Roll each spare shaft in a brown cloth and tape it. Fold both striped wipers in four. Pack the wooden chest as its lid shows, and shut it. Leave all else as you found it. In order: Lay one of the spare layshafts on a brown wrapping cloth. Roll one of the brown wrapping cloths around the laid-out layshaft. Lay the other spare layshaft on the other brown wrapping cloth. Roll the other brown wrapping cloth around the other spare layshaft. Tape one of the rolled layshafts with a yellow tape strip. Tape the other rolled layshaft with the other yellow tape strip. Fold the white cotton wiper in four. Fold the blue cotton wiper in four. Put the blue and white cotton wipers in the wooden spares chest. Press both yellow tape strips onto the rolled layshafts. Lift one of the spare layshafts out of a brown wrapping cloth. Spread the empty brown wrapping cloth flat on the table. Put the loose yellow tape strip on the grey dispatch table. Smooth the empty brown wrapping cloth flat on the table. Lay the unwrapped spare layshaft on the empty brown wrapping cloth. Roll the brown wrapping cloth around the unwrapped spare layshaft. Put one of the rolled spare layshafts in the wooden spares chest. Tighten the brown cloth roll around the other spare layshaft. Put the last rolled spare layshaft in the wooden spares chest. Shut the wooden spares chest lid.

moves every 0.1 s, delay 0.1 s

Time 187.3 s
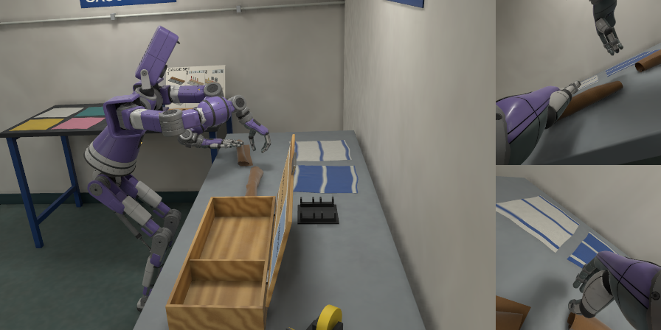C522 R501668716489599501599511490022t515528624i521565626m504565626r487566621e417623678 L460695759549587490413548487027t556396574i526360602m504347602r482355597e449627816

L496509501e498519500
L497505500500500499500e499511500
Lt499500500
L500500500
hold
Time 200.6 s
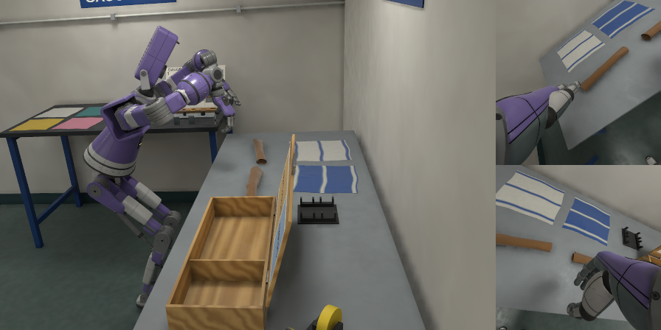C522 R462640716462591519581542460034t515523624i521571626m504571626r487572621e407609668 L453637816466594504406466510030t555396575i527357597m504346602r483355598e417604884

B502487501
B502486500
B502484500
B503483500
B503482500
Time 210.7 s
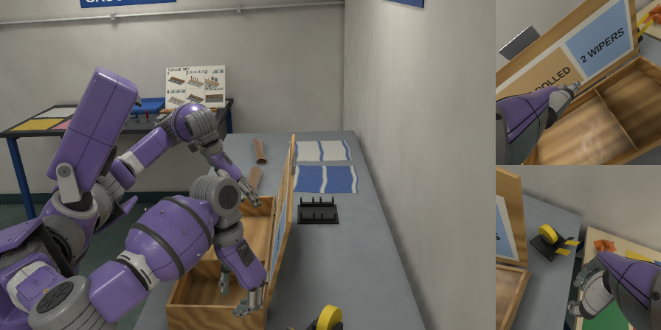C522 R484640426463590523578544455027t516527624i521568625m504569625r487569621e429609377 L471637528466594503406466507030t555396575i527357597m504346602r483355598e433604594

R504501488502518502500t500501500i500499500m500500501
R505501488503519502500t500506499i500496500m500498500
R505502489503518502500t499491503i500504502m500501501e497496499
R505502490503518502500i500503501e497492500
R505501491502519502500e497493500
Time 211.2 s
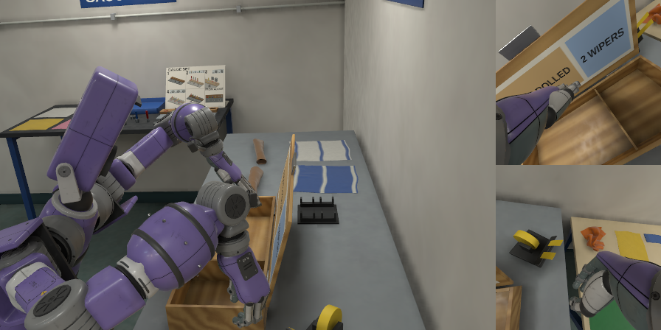C522 R486641421468587537561549437017t515533623i521564625m504566625r487568621e428609377 L471637528466594503406466507030t555396575i527357597m504346602r483355598e433604594

R506502492502518502500t500497500
R506502493502518502500
R507503494503519502500
R507503495503519502500
R507503495503518502500
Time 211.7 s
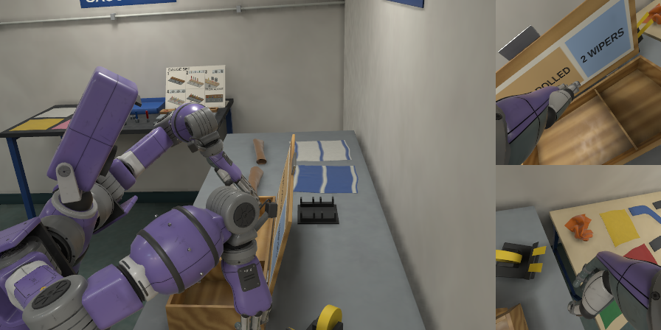C522 R490642418479584550535554423026t515526624i521567626m504567626r487568621e428608377 L471637528466594503406466507030t555396575i527357597m504346602r483355598e433604594

R507502496502518502500
R507503498502519501500
R508504499502519500500
R508505500502519499500
R508506500502519499500
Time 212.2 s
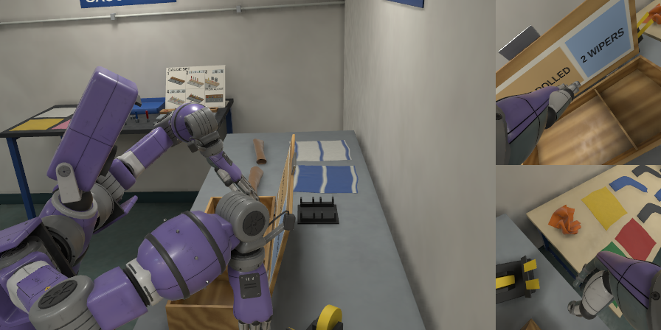C522 R495643417497581558505558419026t515526624i521567626m504567626r487568621e430609378 L471637528466594503406466507030t555396575i527357597m504346602r483355598e433604594

R508507502502519499500
R509508503502518500500
R510510504502518500500e504501503
R510511505502519499500e502500502
R510511506502519499500
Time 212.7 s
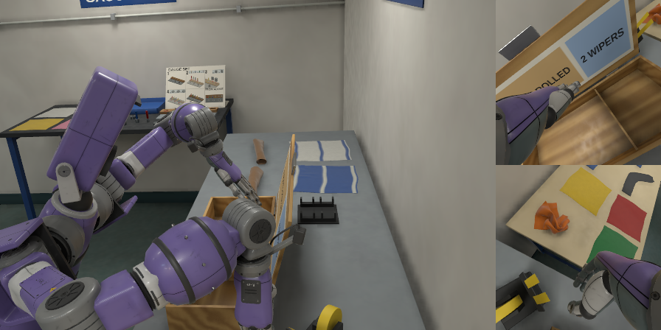C522 R500647418515579559481561423026t515526624i521567626m504567626r487568621e431610379 L471638528466594503406466507030t555396575i527357597m504346602r483355598e433604594

R510511507502518499500
R510510507502516499500
R509509506502514500500
R507507505501512500500
R505505504501508500500
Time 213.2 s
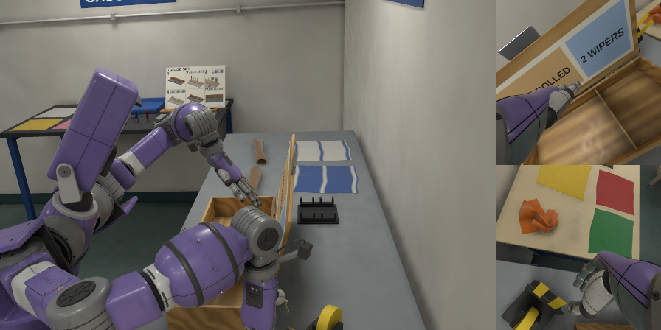C522 R506653422535577553458564436026t515526624i521567626m504567626r487568621e434611381 L471637528466594503406466507030t555396575i527357597m504346602r483355598e433604594

R502503503
R501501501
hold
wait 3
R501502501
R501504501
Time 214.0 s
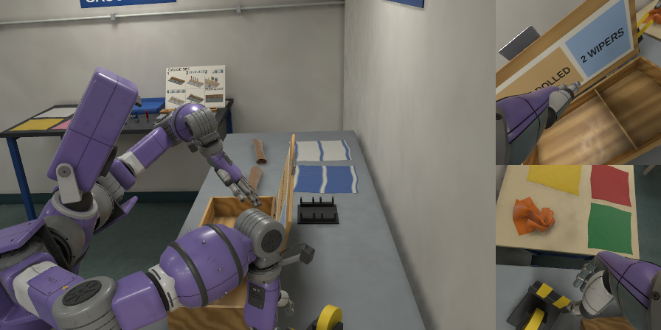C522 R507654423537577552455564438026t515526624i521567626m504567626r487568621e435612382 L471637528466594503406466507030t555396575i527357597m504346602r483355598e433604594

R502506502
R503508503
R505510505
R505511506
R505512506
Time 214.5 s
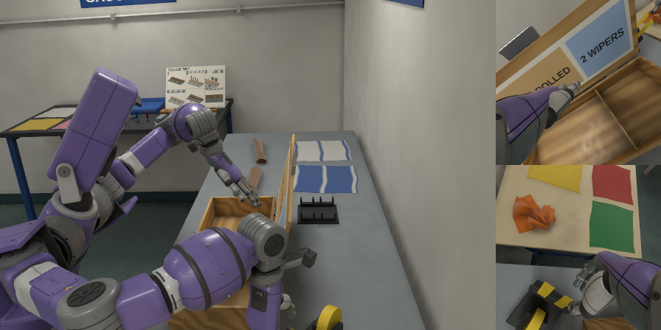C522 R508657424537577552455564438026t515526624i521567626m504567626r487568621e436614383 L471637528466594503406466507030t555396575i527357597m504346602r483355598e433604594

R505511506
R505510506
R504508506
R503506504
R503504503
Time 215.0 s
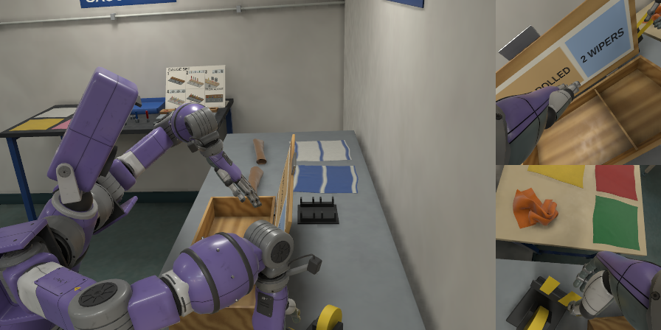C522 R511663428537577552455564438026t515526624i521567626m504567626r487568621e439615385 L471637528466594503406466507030t555396575i527357597m504346602r483355598e433604594

hold
hold
hold
Rt500505500i500494500m500494500r500495500
hold
Rt500505500i500493500m500494500r500495500
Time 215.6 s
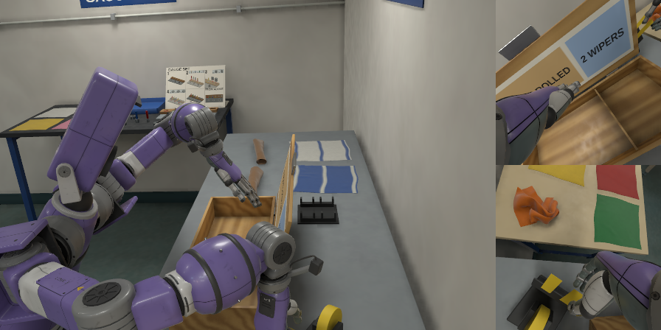C522 R511663428537577552455564438025t515527624i521566626m504566626r487567621e439616385 L471637528466594503406466507030t555396575i527357597m504346602r483355598e433604594

Rt500504500i500493500m500494500r500495500
Rt500504500i500493500m500494500r500495500
Rt500504500i500493499m500494499r500495500
Rt500504500i500493499m500494499r500495500
Rt500505500m500495500r500495500
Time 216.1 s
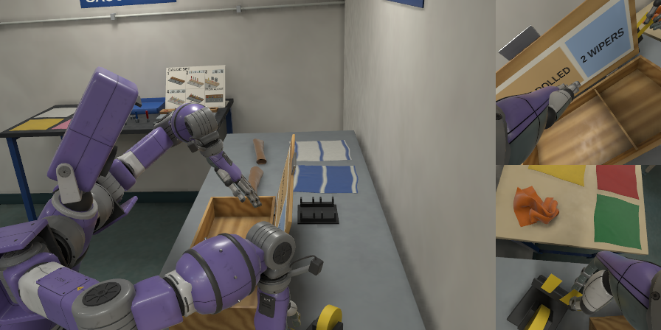C522 R511663428537577552455564438007t515534624i521555626m504556626r487559622e439616385 L471637528466594503406466507030t555396575i527357597m504346602r483355598e433604594

Rt500505500i500495500m500495500r500495500
Rt500505500i500496499m500495500r500495500
Rt500505500i500496499m500495500r500495500
Rt500507500r500495500
Ri499499499m500499499r500496500
